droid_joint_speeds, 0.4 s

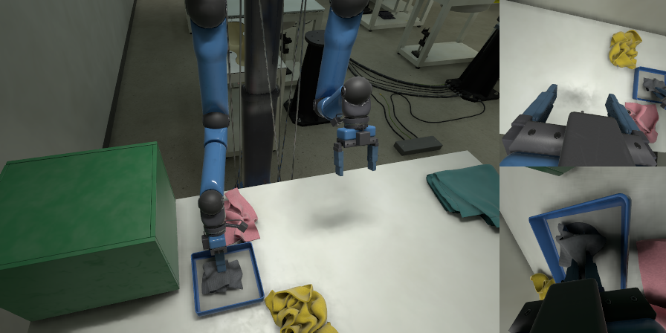R joints 12 2 83 8 -53 75, 550 -289 864, 53 0 -85, -85 0 -53, 13. L joints -15 0 138 -7 -107 10, 464 145 1140, 52 -1 -85, -1 -100 0, 94. Torso joints 820. Base. Camera 930 -285 1731, -67 15 -73, 22 98 1

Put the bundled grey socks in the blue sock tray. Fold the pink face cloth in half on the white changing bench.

[0.00, -0.02, 0.01, 0.01, -0.01, 0.00, 0.55, 0.00, 0.00, 0.00, 0.00, 0.00, 0.00, 0.00, 0.000, 0.000, 0.000, 0.000]
